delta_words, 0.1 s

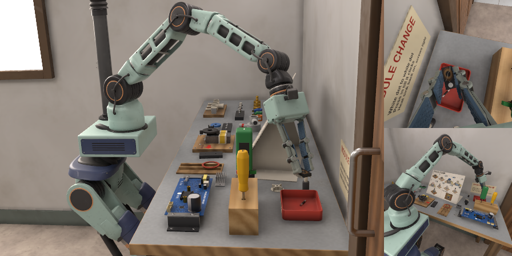R 258 420 1078, 18 87 -47, -93 -1 -37, 23. Base. Camera 556, -1 28 96, 100 5 0

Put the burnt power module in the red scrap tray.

R down 25 tipaway 0 close 23 B500500500
